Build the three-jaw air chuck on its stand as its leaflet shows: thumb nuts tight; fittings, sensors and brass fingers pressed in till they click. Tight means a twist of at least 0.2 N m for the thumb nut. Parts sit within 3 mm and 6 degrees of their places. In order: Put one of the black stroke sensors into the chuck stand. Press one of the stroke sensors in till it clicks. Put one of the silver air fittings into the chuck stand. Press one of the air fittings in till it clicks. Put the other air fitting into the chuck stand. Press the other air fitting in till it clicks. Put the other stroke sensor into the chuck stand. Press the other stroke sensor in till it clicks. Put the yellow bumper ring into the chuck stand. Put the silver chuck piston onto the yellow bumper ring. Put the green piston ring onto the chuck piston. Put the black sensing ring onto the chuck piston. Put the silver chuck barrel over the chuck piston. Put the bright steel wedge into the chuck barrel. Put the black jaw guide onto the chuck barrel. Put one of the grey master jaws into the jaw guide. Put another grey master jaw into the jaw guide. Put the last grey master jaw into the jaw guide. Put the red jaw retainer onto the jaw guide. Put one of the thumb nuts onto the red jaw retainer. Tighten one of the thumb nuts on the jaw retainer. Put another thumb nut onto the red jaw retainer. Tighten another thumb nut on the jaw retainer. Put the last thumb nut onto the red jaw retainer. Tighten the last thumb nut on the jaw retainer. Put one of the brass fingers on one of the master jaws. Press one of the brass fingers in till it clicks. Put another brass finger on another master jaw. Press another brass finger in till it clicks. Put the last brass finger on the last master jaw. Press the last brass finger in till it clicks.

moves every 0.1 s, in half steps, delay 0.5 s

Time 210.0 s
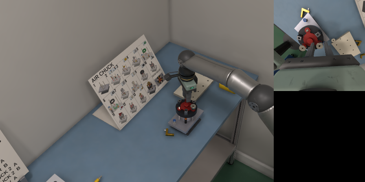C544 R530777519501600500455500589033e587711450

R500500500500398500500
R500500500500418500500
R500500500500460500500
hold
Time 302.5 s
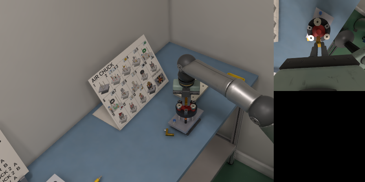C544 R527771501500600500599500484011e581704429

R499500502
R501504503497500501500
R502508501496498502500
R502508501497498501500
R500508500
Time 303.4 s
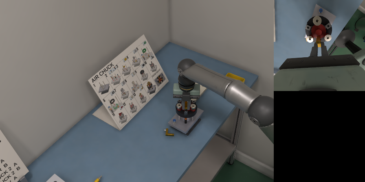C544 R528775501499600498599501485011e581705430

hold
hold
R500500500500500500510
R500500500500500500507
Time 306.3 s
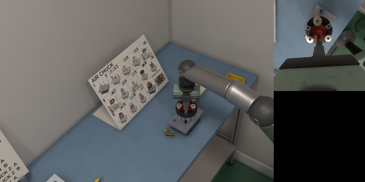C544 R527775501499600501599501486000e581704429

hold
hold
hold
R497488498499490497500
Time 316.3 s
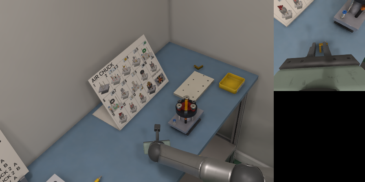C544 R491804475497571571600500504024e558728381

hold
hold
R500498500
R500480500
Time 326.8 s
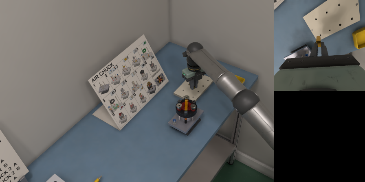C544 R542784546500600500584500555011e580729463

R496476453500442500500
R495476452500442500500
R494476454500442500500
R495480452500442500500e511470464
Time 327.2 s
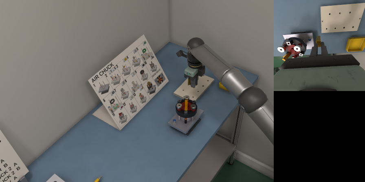C544 R541774535500600500552500586011e582718455

R495488455500442500500
R493504458500448500500
R496522465500456500500
R498530477500472500500
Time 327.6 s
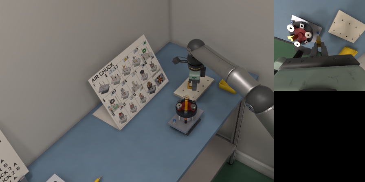C544 R539769525500600500509500600011e586710447

R499528490
R499518497498498499500
hold
R500500500500500500500
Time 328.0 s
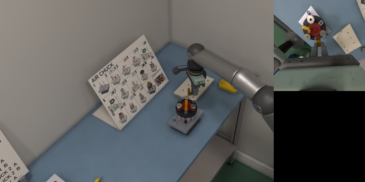C544 R538770515500600500469500595011e589704440

hold
hold
R502504501
R502510501500498500500
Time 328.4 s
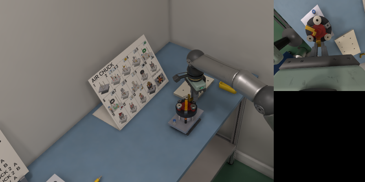C544 R538774514500600500464500593011e588704440

R500512500
R500510500
R500508500
R500508500
R500506500
hold
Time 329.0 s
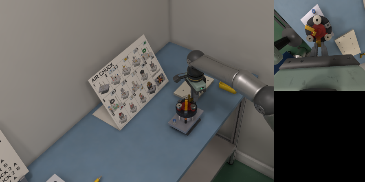C544 R538775514500600500463500593011e588704440

hold
R500500500500500500510
R500500500502500501507
hold
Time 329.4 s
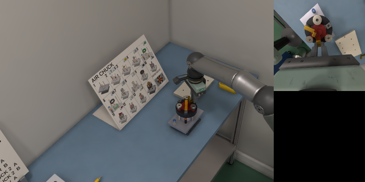C544 R538777514500600500463500593011e588704440

hold
R500498500
R500490500
R500482500
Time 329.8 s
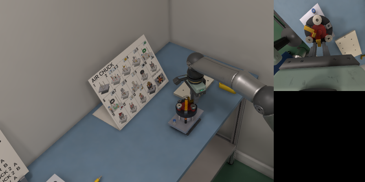C544 R538777514500600500463499593021e588704440

R498484499
R497490498498498499500
hold
R499500502500500500500
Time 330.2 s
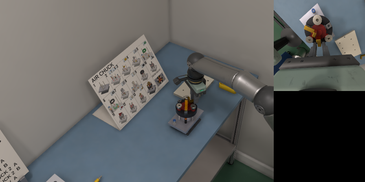C544 R538776514499600501463499593018e589704439

hold
R500502500500500500482
hold
hold
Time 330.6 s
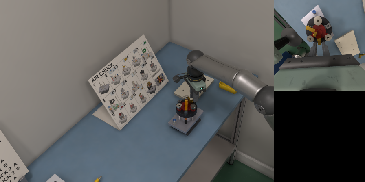C544 R538774514500600500463500593018e589704440

hold
R500502500
R500508500
R500514500
R500516500
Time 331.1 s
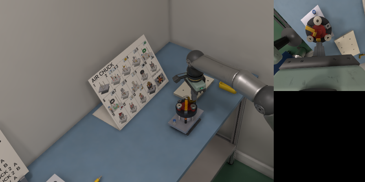C544 R538774514500600500463500593000e589704440

R500520500
R500526500
R500526500
hold
R500522500
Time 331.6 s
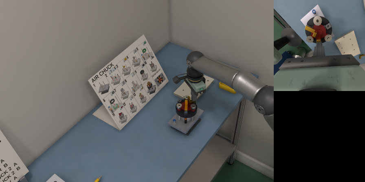C544 R538775514500600500463499593000e589704440

R500514500
R500504500
R500496500
R500492500
hold
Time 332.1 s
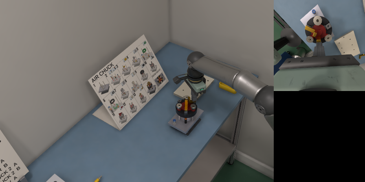C544 R538775514499600501463499593000e589704440

hold
hold
R500482504502506501500
R501466510502514501500
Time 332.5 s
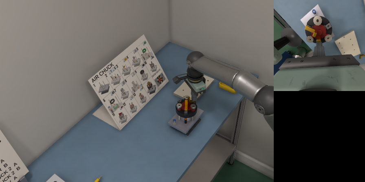C544 R538775514500600500463500593000e589704440

R505468522504530505500
R507484538507548507540
R510498544506556509540e490508505
R509510546505558510540
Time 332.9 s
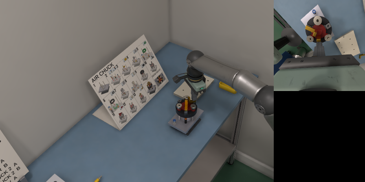C544 R538774514500600500463500593000e589704440

R507514545507560511500
R509516546507560511500
R509518546504558512500
R511516547505558515500
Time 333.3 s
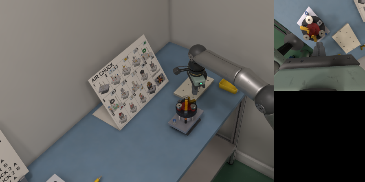C544 R539768520496600505491495599031e588705441

R511516547504558517500
R509516546501558517500
R509516546501556517500
R509516546503556518500
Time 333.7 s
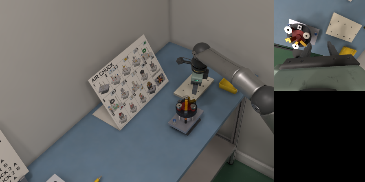C544 R541772530492599512537492593055e587707443

R507514545502556520500e488516511
R510516544499556521500
R510516544498556522500
R509516546500556523500
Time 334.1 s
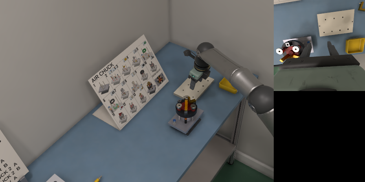C544 R543775541486597519574498567055e585710447

R509514546500554523500
R509514546497554524500
R509516546496554526500
R509516546495554527500
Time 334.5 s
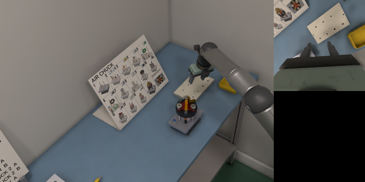C544 R546779551482595526595511529055e584714450

R512514545495552527500
R510514544494552529500
R509516546494552532500e496524521
R509516546493550531500
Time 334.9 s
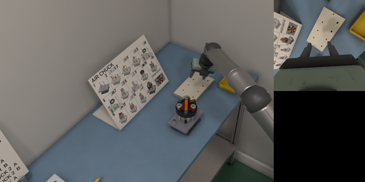C544 R548782561477592533595529487055e583718455

R509514546493550531500
R510514544492550532500
R509514543491550534500
R509516546491548534500
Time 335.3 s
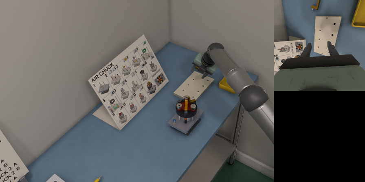C544 R550785571472588539573546449055e583723461

R509514546491546534500
R509514546489546536500
R510514544488546538500
R510514544488546538500
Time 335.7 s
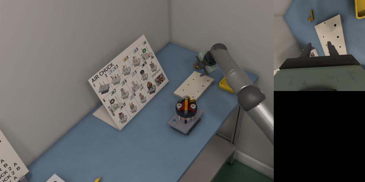C544 R552789581467583546534555424055e584729466

R510514544487544539500
R509514546487544539500
R509514546486542541500
R507514545486540541500
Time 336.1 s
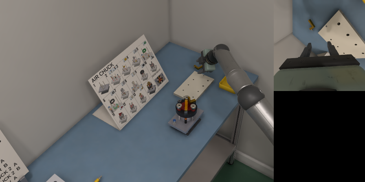C544 R554792592463577551489551415055e587735473

R512516545486540541500
R510518541485538540500
R507520530489526529500
R504522517495514516500
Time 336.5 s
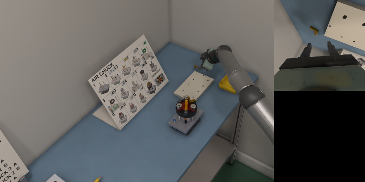C544 R557795602460572557447533422055e591743480

R501514506
hold
R500500500500500500500
hold
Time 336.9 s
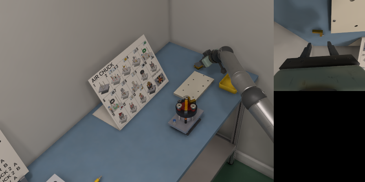C544 R559799611456566562421505439055e596752486

hold
R500514500
R500530500e492514497
R500536500502500501500
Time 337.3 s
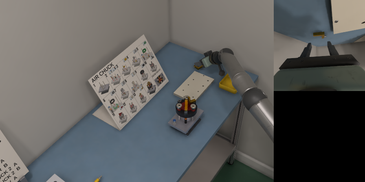C544 R559801612456564563418500442055e596753486

R498532499
R500522500
R502512501
hold
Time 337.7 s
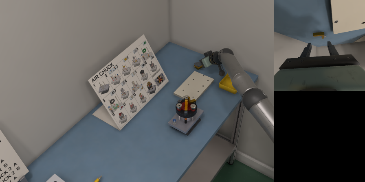C544 R559804612456564562418500442055e596754487

hold
R498500499500500500473
hold
hold
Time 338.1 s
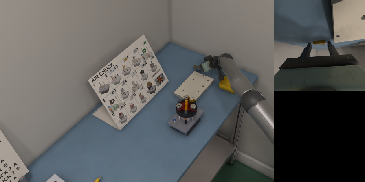C544 R559810612456564563418500442055e595756487

hold
R500496500
R501480498
R501460494500498500500
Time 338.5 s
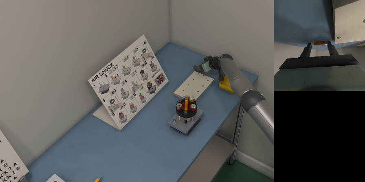C544 R559810612456564563418500442039e595756487

R505440477498494499500
R509436456497490498500
R511452429498482496500
R517482409496476495500e494410449
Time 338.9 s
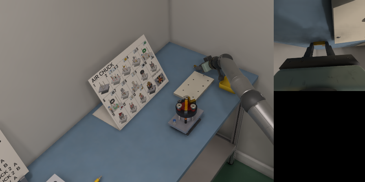C544 R559808612456564563418500442039e595755487

R516504399495474497500
R515516396497474498500
R518520396497472498500
R518520396497472498500
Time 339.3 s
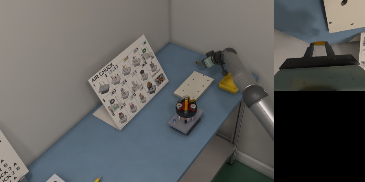C544 R561796603452565559423501436039e594739480

R520520397497472501500e516454467
R518518396499472502500e515460469
R517520397501474503500
R519520398501474503500
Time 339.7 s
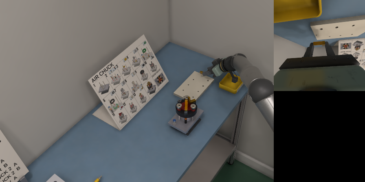C544 R564798580442567547438501422039e596722470

R518518407501476503500
R515518422500480504500
R510522450501486503500
R505524477500492500500
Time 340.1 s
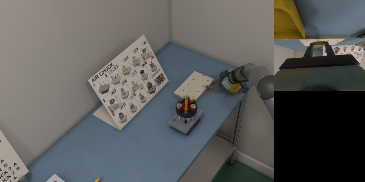C544 R568802557433566534455500411039e600712462

R501516491
R501506498
hold
hold
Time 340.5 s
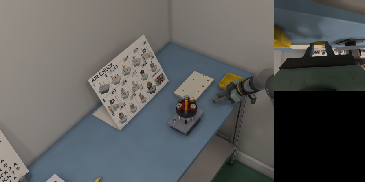C544 R571806540427564525468500405039e604708459

hold
R500504500
R502508501
R502508501
R500506500
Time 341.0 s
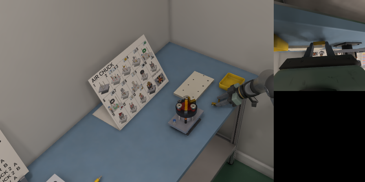C544 R571808539427564524469500405039e604709460

hold
hold
hold
R500500500499500502510
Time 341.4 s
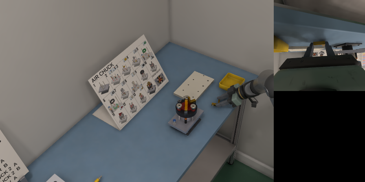C544 R572810539427564524469500405039e604709461

R500500500499500502507
hold
hold
R500490500501500498500
R500472500501498498500
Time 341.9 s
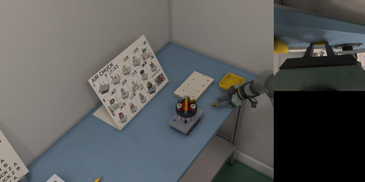C544 R571810539427564523469500405039e604709461

R501456498503490492500e498484477
R500446500506476483500
R498452499508466476500
R502468501509460475500
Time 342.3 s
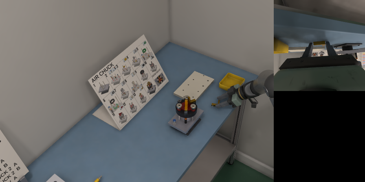C544 R572809539427564524469500405046e604709461

R500482500508456476478
R501492498505456477500
R501498498504454479500
R501502498503452483500
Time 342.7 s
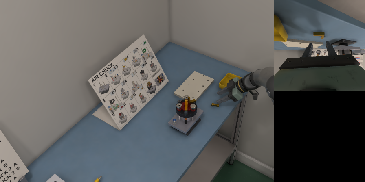C544 R572799539432572515485506401046e603706456

R503506499501452487500
R503506499498452487500
R500506500496450491500
R501506498495450492500e488546538
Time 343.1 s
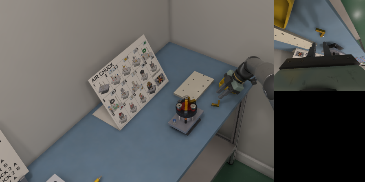C544 R572796539444583497522511403024e601709459

R501508498493450496500
R501508498492450497500
R504510500490452501500
R501510498489452503500
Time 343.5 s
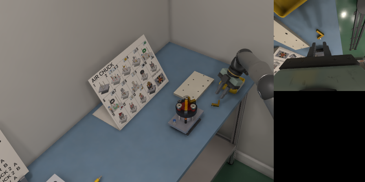C544 R572797539457587477557507418024e599717467

R503512499489456503500
R500516500491468504500
R500514500492482505500
R500508500496492502500
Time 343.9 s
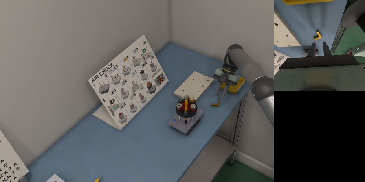C544 R573799538472586458584501446024e598728475

hold
hold
hold
R500514500
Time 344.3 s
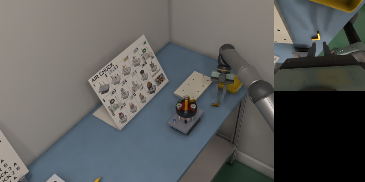C544 R573802538482582446595500469024e599739482

R500528500
R500534500
R500532500
R500522500
R500512500500500500476
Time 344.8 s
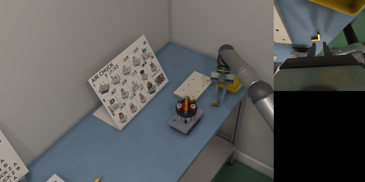C544 R573803538482582446595500469024e599740483

hold
hold
hold
R500496500
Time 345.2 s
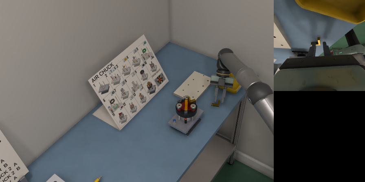C544 R573810538482582445595500469024e598742483

R497480501502498501500
R495462504506496506500
R488448509516486519500
R477444514527476533500
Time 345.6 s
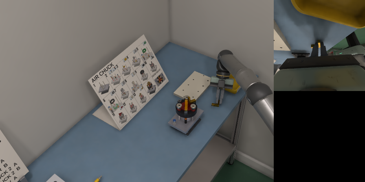C544 R573810538482582445595500469007e598743483

R471456517535472538500e505444470
R468474520541470540500
R468486520542468538500
R471492520543466536500
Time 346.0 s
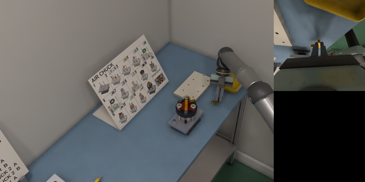C544 R572803539479584449596509475007e599737481

R470498521547468534500
R468500520548468532500
R470502519550468529500
R470502521551470527500
